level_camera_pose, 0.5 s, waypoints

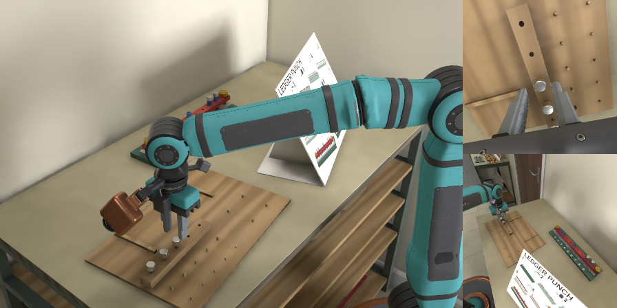R -123 794 901, 0 100 0, 82 0 -58, 32. Base. Camera 878, 0 55 83, 100 0 0
R469699475500600500582500442032 B500500500

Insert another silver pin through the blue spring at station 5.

R469705475
